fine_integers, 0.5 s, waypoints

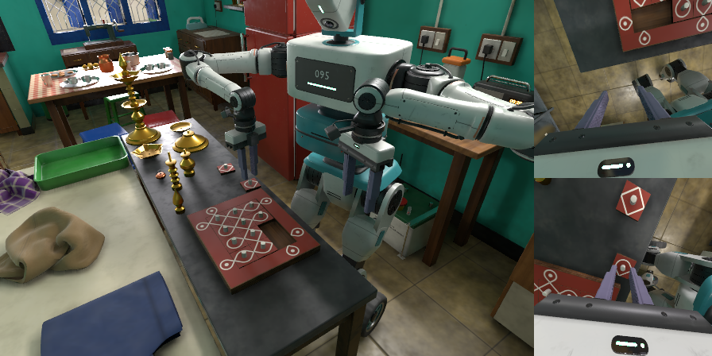R 298 -172 53, 0 0 -100, -100 7 0, 30. L 291 233 146, 0 0 -100, -31 -95 0, 70. Base. Camera 885 550 634, -57 -62 -55, -71 70 -5
29835,-17151,5252,-21388,22969,-26,2987,29134,23320,14595,31030,-4871,-42,6969,0,0,0

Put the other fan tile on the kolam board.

29898,-17116,2539,-21401,22990,-30,2987,29149,23318,14626,31034,-4873,-39,6969,-1,-2,-4
